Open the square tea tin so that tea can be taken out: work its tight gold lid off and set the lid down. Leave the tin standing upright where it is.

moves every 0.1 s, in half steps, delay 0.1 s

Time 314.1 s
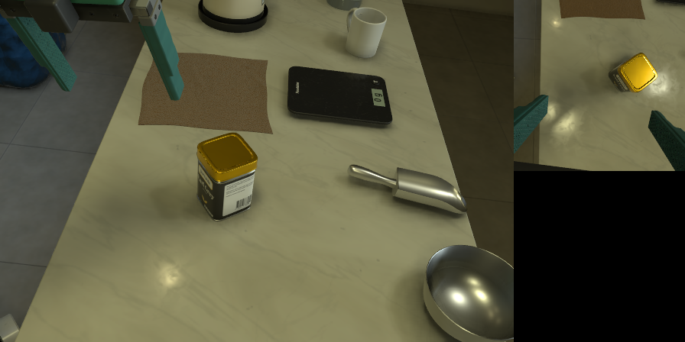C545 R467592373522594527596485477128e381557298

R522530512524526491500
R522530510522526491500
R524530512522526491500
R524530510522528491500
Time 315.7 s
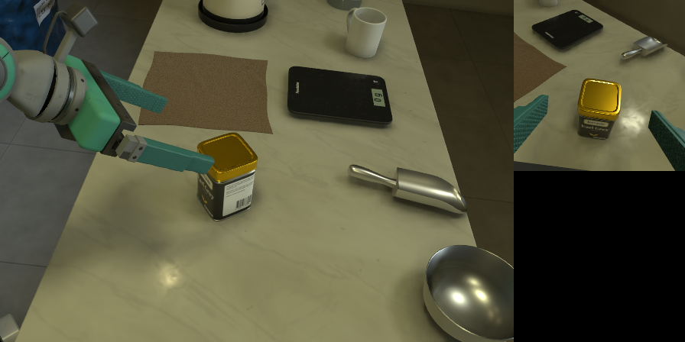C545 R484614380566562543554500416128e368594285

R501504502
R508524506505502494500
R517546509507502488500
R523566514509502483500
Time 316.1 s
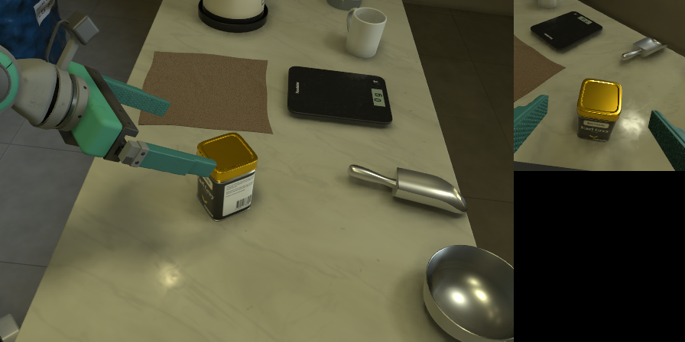C545 R485618381568559544554500416128e368596285

R528574517513502481492
R533578520515502479500
R537572520513502480500
R538554524509502483500
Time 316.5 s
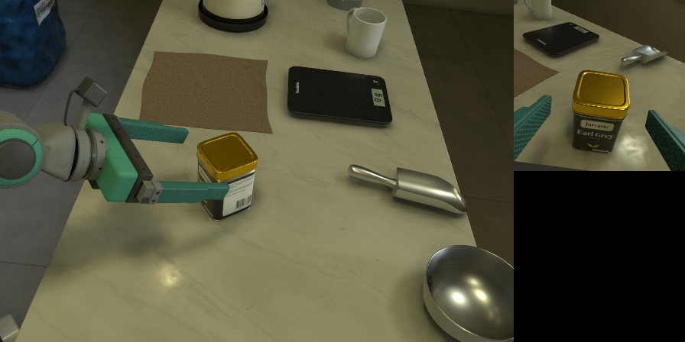C545 R492633385576544548553500415120e365619289

R536536523507502488500
R528522519506500492500
R520512511505500494500
R510504505
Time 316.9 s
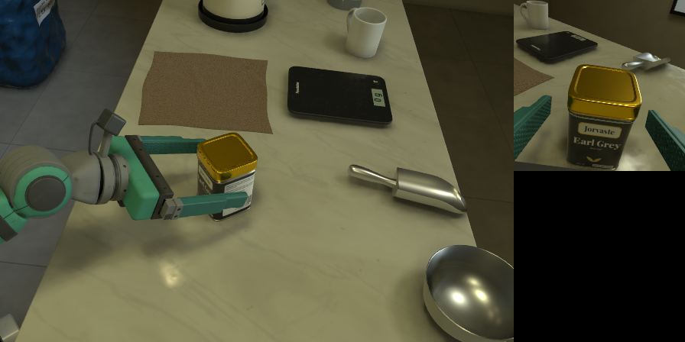C545 R499641389579535549553500415120e366633296

hold
R500500500
hold
R500500500500500500470
hold
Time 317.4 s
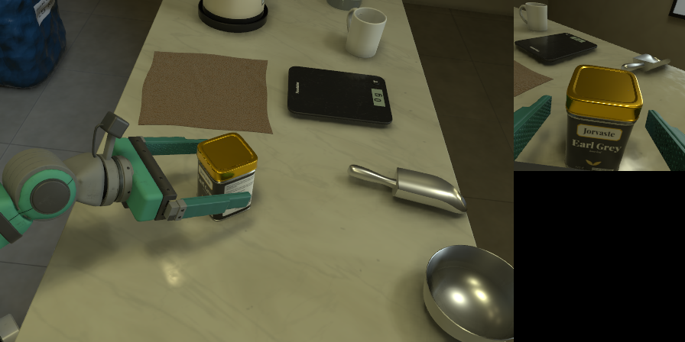C545 R499641390580535549553500415120e367635297

R502500499
hold
hold
R500500500500500500478
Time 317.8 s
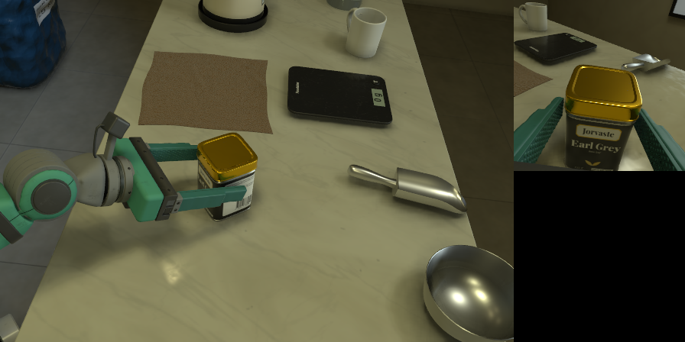C545 R500641390580535549553500415090e367635297

hold
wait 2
R500500500500500500493
R498506501495500506500
R498512501491500513500
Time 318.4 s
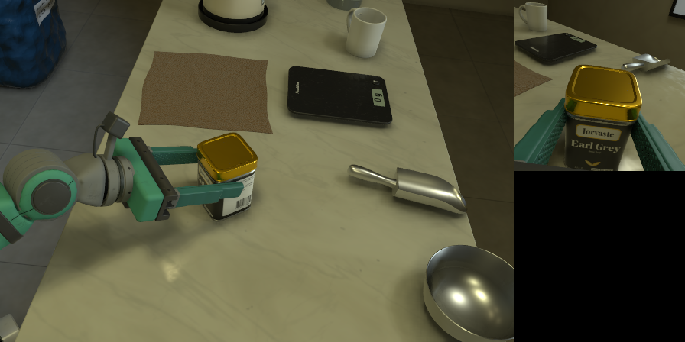C545 R500641390580535549553500415073e367635297

R498516499489500518500
R498518499487500520500
R498518499486500523500
R498518499486500523500
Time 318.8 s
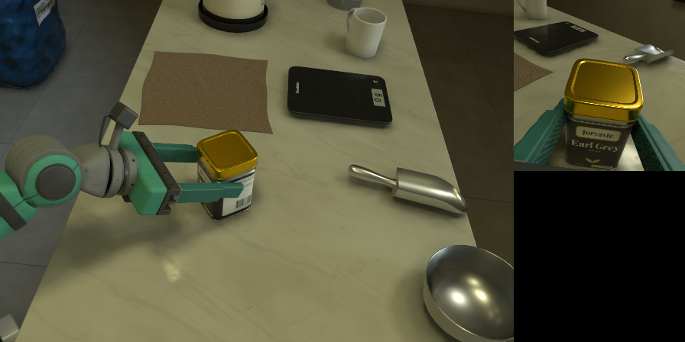C545 R499641389576544547552500415074e371628296

R498516499486500523500
R498516499487500520500
R498514499492500515500
R498514501494500508500
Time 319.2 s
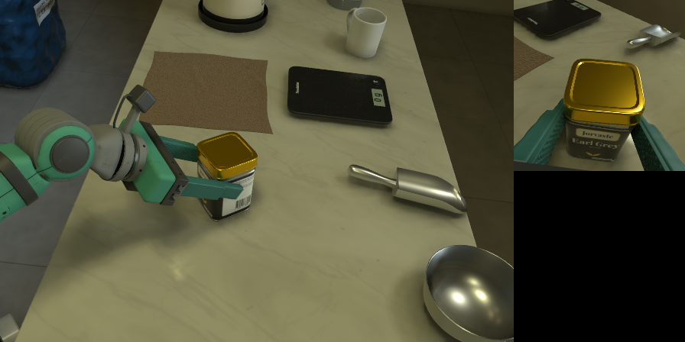C545 R499642389570557543552500415074e377617296

hold
hold
R500506500499500502522
R500502500500500500527
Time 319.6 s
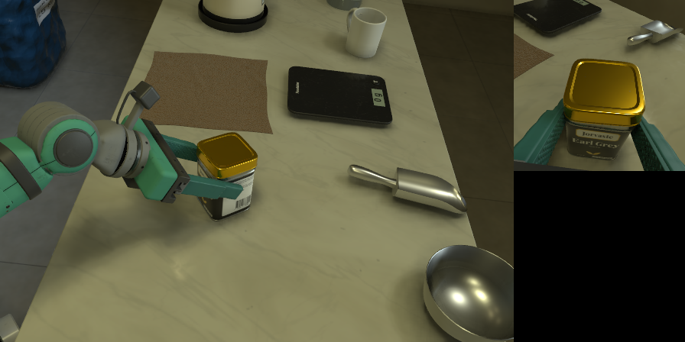C545 R499642389569559542552500415073e378616296

R500494500
R500492500e503484497
R504472501495500506500
R509452503493500512500
